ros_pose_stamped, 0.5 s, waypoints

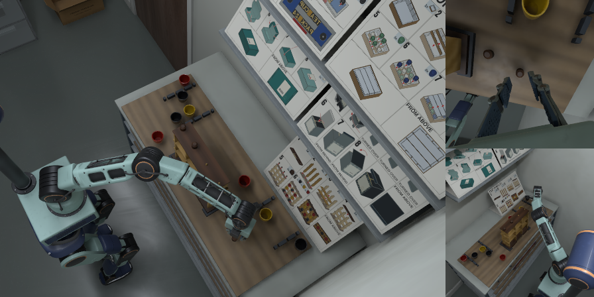R 516 -446 97, 1 0 -100, 49 -87 1, 42. Base. Camera 151 -699 1744, 28 32 -90, 84 -54 7
pose: {position: {x: 0.5156, y: -0.4456, z: 0.0968}, orientation: {x: 0.967, y: 0.253, z: 0.004, w: 0.002}}
gripper: {position: 0.0417}
base: {forward: 0.0000, left: 0.0000, turn_left: 0.000}

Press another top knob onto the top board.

pose: {position: {x: 0.5148, y: -0.4473, z: 0.0408}, orientation: {x: 0.967, y: 0.253, z: 0.004, w: 0.002}}
